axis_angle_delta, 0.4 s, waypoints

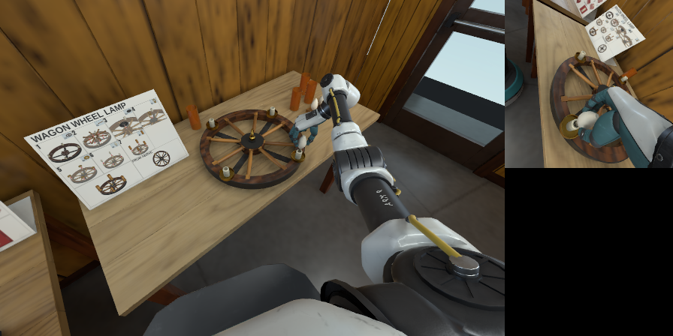R 549 -409 933, -1 0 -100, 37 93 -1, 27, tips 15 24 125, 25 66 126, 7 66 125, -10 43 56, -22 42 50. Base. Camera 68 -31 1503, 58 -21 -78, -34 -94 0

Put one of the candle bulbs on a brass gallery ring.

position: 0.1 0.0 -0.9; rotation: -0.38 0.92 0.03 1.1; gripper: 1.2; thumb: 0.2 1.2 -0.3; index: -0.1 -0.8 -0.2; middle: 0.0 -0.4 -0.1; ring: 0.0 -0.1 0.0; little: 0.0 0.0 0.0
base: 0.0 0.0 0.0
